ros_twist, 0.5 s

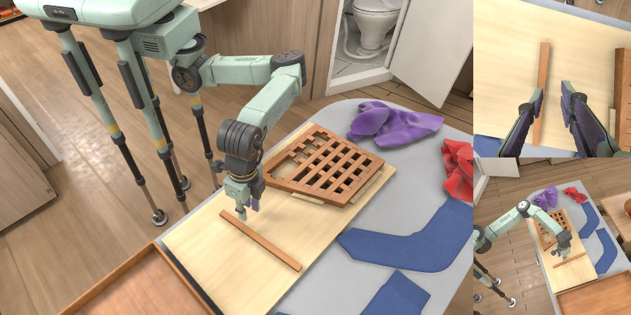R 586 -391 83, 0 0 -100, 17 99 0, 28. Camera 783 -760 735, -33 59 -74, 91 41 -9

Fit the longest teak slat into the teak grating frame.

twist: {linear: {x: -0.025, y: -0.027, z: -0.008}, angular: {x: 0.00, y: 0.00, z: -0.18}}
gripper: {position: 0.028}
